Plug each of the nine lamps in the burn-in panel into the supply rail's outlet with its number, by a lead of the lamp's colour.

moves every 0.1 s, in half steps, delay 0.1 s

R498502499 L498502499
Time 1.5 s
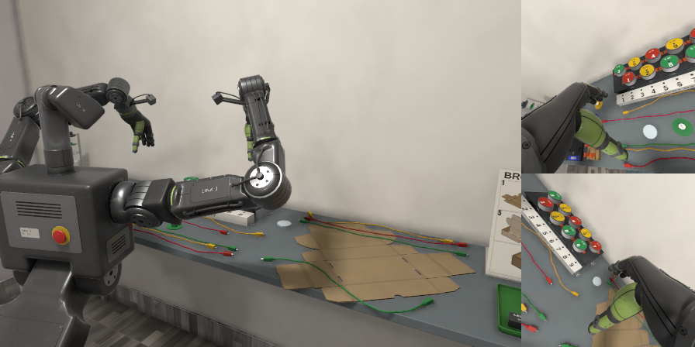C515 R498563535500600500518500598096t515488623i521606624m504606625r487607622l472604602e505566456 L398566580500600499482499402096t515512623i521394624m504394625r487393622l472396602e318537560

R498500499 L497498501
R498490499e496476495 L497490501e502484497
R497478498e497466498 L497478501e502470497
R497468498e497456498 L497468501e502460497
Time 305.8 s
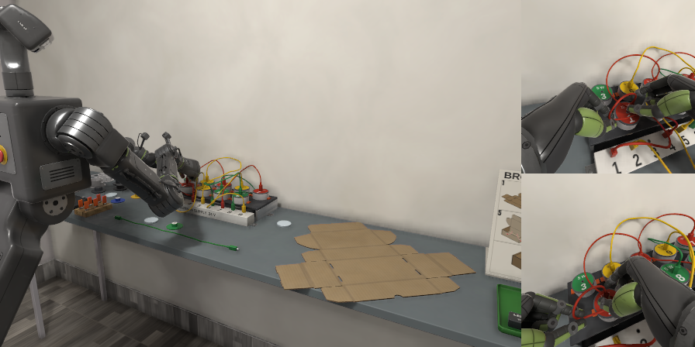C515 R423607634472572564592501539009t515530625i515565626m506544575r490540566l479539559e430595519 L409609636559573466450500413000t515462625i516447626m506455562r489457556l478458551e302547607

Ri500499500
R502500497500500500500
hold
Rt500506500i500494500
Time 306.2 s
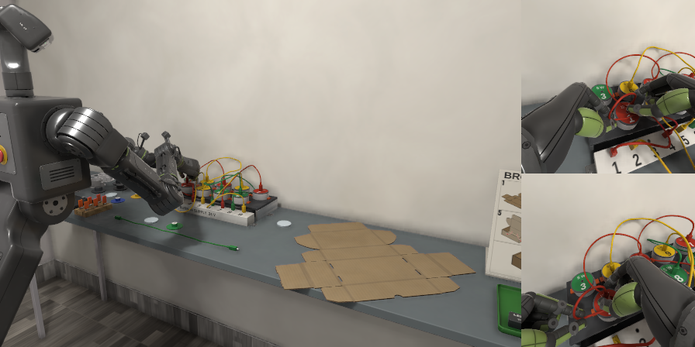C515 R423607634473573563592500539009t515529625i515564626m506544575r490540566l479539560e430595520 L409609636559573466450500413000t515462625i516447626m506455562r489457556l478458551e302547607

R502502497
R501502494t500506500i501494500
R501502494t500506500i501493500
Rt500505500i501494500
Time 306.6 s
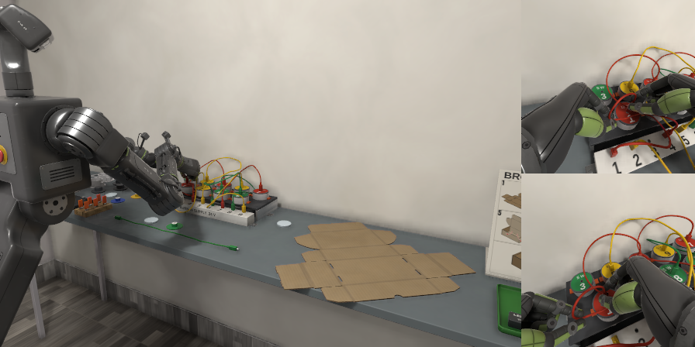C515 R423607634473573563592500539000t515535625i516558626m506544575r490540566l479539560e430595520 L409609636559573466450500413000t515462625i516447626m506455562r489457556l478458551e302547607

Rt500505500i501493499
Rt500506498i501492498m500500499
R498504499t501514495i502485495m500500497r500500498l500500498
R498506499501498498500t502520493i504479492r500500497l501500497
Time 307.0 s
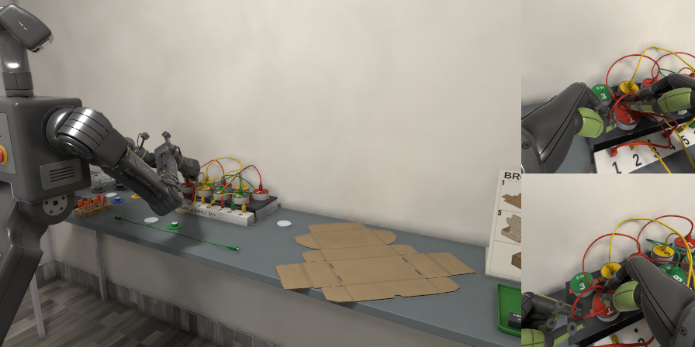C515 R423607634473573563592500539000t515537625i516555626m506544574r490540566l479539560e430595520 L409609636559573466450500413000t515462625i516447626m506455562r489457556l478458551e302547607

R497512498503494495500t502521492i504479491m500500497
R500520496503490492500m500500497r500500497l501501497
R501526494503488492500m500500497r500500497
R503532495503490492500m500500497l500500498
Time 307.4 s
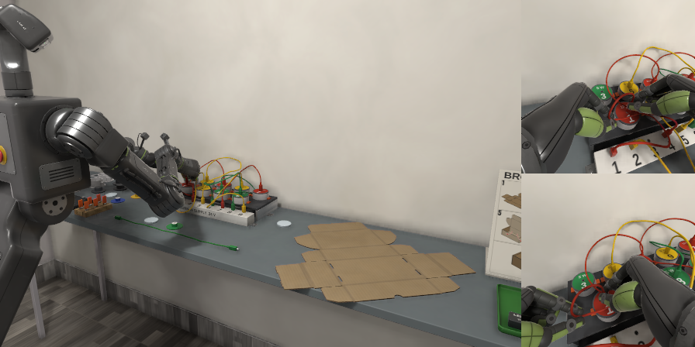C515 R423607634473572564590495544000t516538625i516553626m506544570r490540562l479540556e431595519 L409609636559573466450500413000t515462625i516447626m506455562r489457556l478458551e302547607

R503530495m500500497r500500497l500500498
R500528496497498498500
R500528496m500500497r500501497l500501498
hold
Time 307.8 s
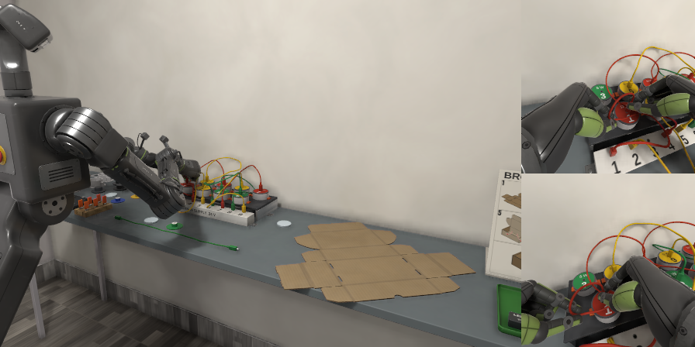C515 R423608633472571564587491548000t518538625i516554626m506544567r490540559l479540554e432596517 L409609636559573466450500413000t515462625i516447626m506455562r489457556l478458551e303547607

Rt499522491i504477490m500500497r500501498l500501498
R500530496496500500500t499524490i504476489r500501498
R500534496497498498500i504475489m500501498
R501540494497494493500r500501499l500501499
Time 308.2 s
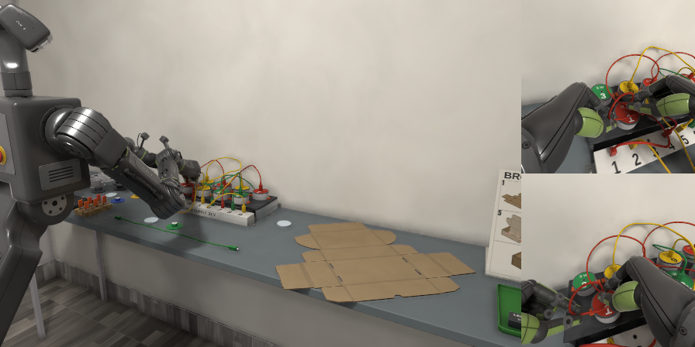C515 R423608634472571564587491548000t519538625i518554626m506544564r490541557l478541552e432596517 L409609636559573466450500413000t515462625i516447626m506455562r489457556l478458551e303547607

R503546492498492492500r499502499
R504554490498492492500
R504554493498492492500
R504554493494494494500
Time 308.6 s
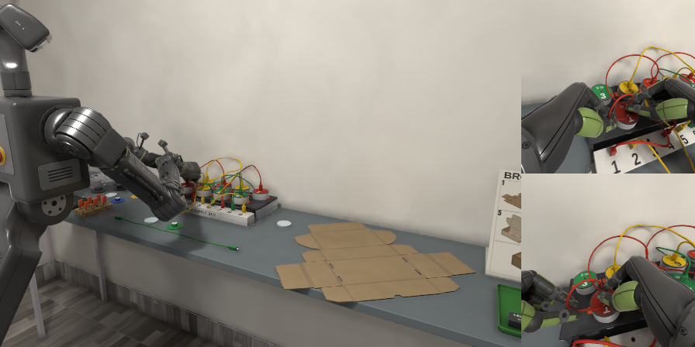C515 R423610633472570566583483553000t521539625i518554627m506545563r490543556l478542551e434597515 L409609635559573467450501413000t515462625i516447626m506455562r489457556l478458551e303547607

hold
hold
hold
hold
R502538497486512508500 Lt501483494i502515494m500500501r500500501l500500501
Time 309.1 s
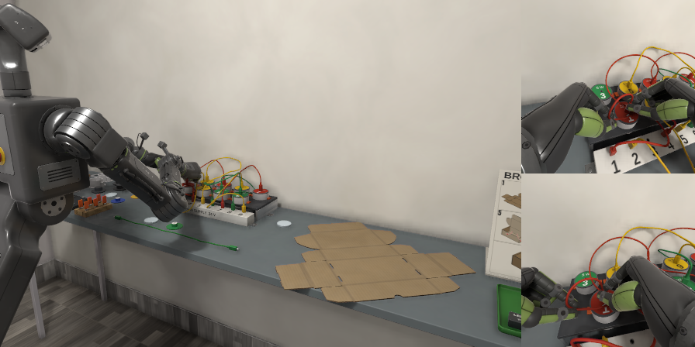C515 R423610633472570566582481555000t521539624i518555627m506545563r489543556l478542551e435597514 L409609635559573467450501413000t515462625i516447626m506455562r489457556l478458551e303547607

R501526498483520515500e486494522 Lt501493497i501505498m500501505r501502503l501501504
R502514501484520518500 Lt500504499i499494499m500502508r500502506l501502506
R499504502488518516500 Lt500509499i499490499m500500507r500502509
R500504500492512509500 Lt500510500i499489499m500500503
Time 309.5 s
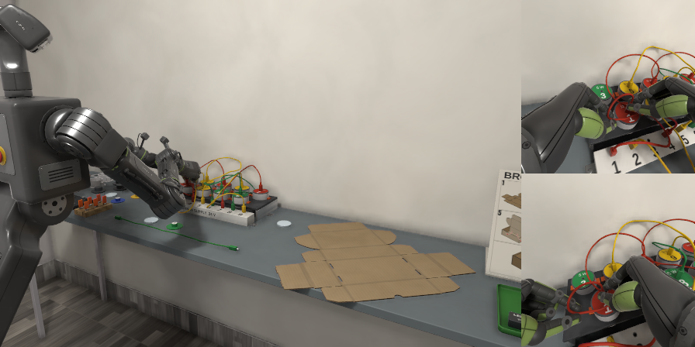C515 R423609633472572564589494546000t518538625i518554626m506545563r489543556l478542551e432596517 L409609636559573466450500413000t515462624i516445626m506457569r490459560l478460555e303547607

Lm500500502l500500502
R501506498499502502500 Lt500502500i499497500m500500502r500500502l500500502
hold
Lm500500502
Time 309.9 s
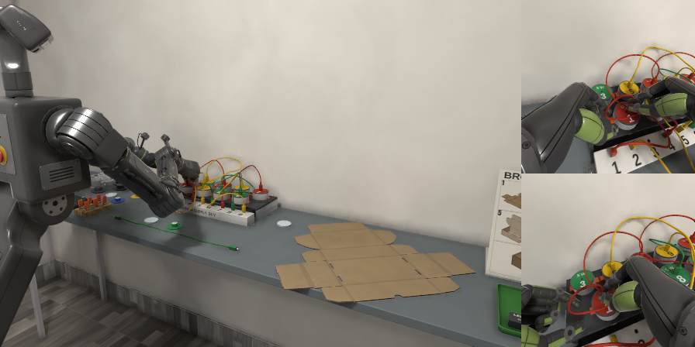C515 R423609634472572563591498542000t517538625i517554626m506545563r489543556l478542551e431596519 L409609636559573466450500413010t515471624i515435625m507456572r490460566l478460558e302547607

Li500501500m500500502
Ll500501501
R501504498t500517493i502482492m500500502r500499502l500499501
R499500497t499504497i500497497m500499507r500498506l501497503
Rt498493499i497508499m500499507l501498507 L496494500l501500501
R501498498t498491500i495510499m500500506r500498508l501499505 L489482503
R504488490t498491500i497511499m500500506l500500503 L483466501502500504500l501500500
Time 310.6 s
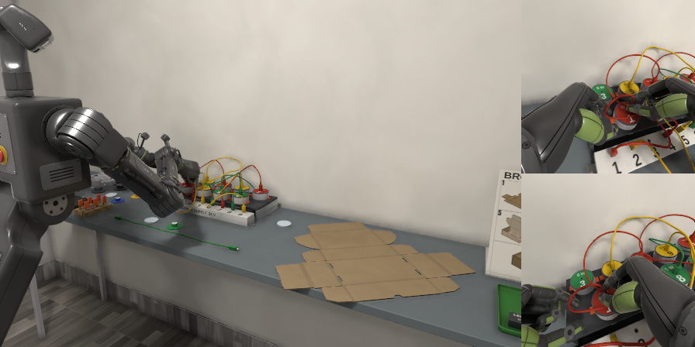C515 R423609634472573563591498542000t517537624i518556625m506544569r490541560l478539554e431596519 L409609636559573466450500413009t515470624i515436625m507456574r490460566l478461559e302546607

R506476480t499495501i499506500m500500502l500500502 L478454498507500511500
R504460472496498495500t500499500i500502500m500500502e509496496 L474442493510500518500e481436500
R499444468489496491500m500500501e524476510 L474434489514498523500
R492426464483492485500t500501500l501500501e533458523 L475438484515498526500
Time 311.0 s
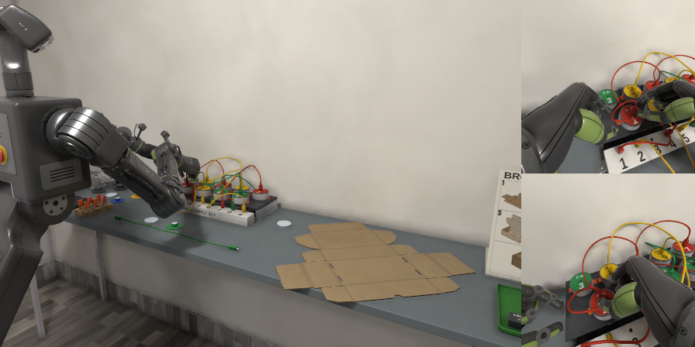C515 R424603630473574562590497543010t515529624i515565625m506544573r490540566l478539558e432596518 L404599637554579470450500413009t515470624i515436625m507456574r490460566l479461560e297538607

R493416455479490480500l501500501e530450531 L476448482514500527500
R500430443476490478500 L477462476514500527500
R512454432474488474500 L478474467516500527500
R528484421474488474500 L477490462516500527500
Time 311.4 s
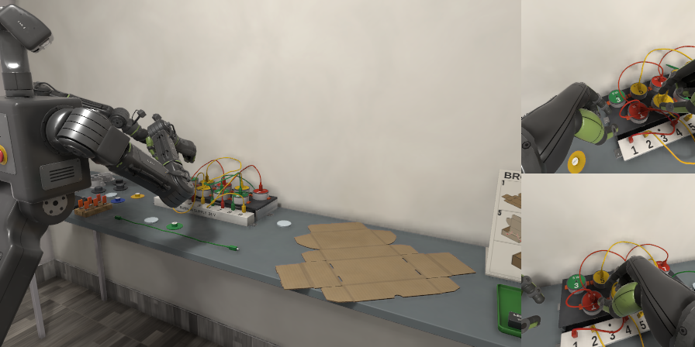C515 R423587620481585549587491549009t515530624i516565625m506544574r490540566l479539559e439588521 L397588634537591480451500413009t515470624i515436625m507456574r490460566l479461560e295525606

R543506413474488477500 L477502457515500526500
R548524412474488477500 L479514451515500526500
R548530412474490477500e552488447 L479524447515500526500e525472494
R548532412476490478500 L477532446514500527500
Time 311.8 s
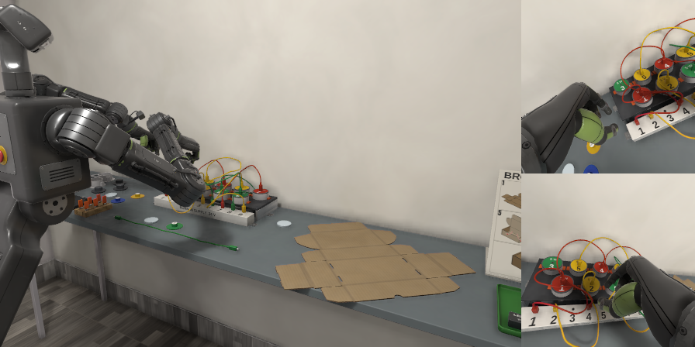C515 R432587602495595531580486558009t515530624i516565625m506544574r490540566l479539559e449586514 L391587626518598491451501413009t515470624i515436625m507456574r490460566l479461560e297519604

R550532413476490478500 L477534443514500527500
R550534413476490478500 L475536442515500526500
R548534412476490478500 L474538444515500526500
R548534412476490478500 L474538444515500526500e560486491
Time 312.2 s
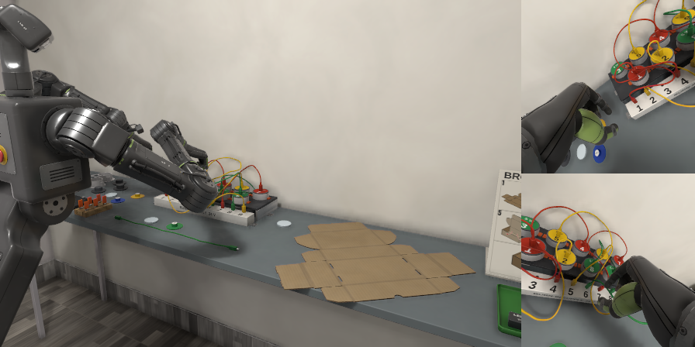C515 R444594582510599514572483567009t515530624i516565625m506544574r490540566l479539559e459584499 L385595614498600502451501413009t515470624i515436625m507456574r490460566l479461560e304516604

R547532414476490478500 L477538443515498526500
R547532414476490478500e533468424 L476538445516498527500
R547534414476490478500e530464422 L474540444514500527500
R547534414476490478500e524462421 L474540444514500527500
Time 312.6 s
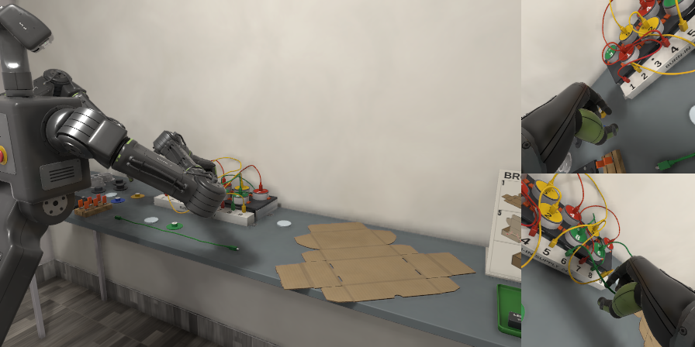C515 R455601562526596498564484575009t515530624i516565625m506544574r490540566l479539559e466580481 L379602603478597514452502412009t515470624i515436625m507456574r490460566l479461560e319515602

R546534415478490479500 L473540445515500526500e563536490
R546534415478490479500 L474540448515500526500e553566495
R546536415476490478500i499499500 L476544452515498526500e557568488
R544540414474490477500i499498500 L479548458515498526500e564556477
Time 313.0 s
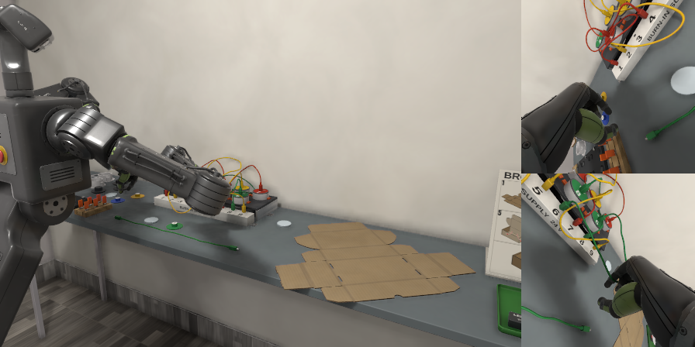C515 R467608543543589484555488583010t515530624i516566625m506544574r490540566l479539559e470572462 L373610591459588524451502413009t515470624i515436625m507456574r490460566l479461560e334525600

R544548414475492475500i499494500 L483554463515500526500e563552471
R535558432479492477500e497476470 L491554473513500525500e555548468
R520564461481492481500i500498500e495508490 L496554488512500522500e538550474
R508558486485494486500 L498546499509500515500e518546486
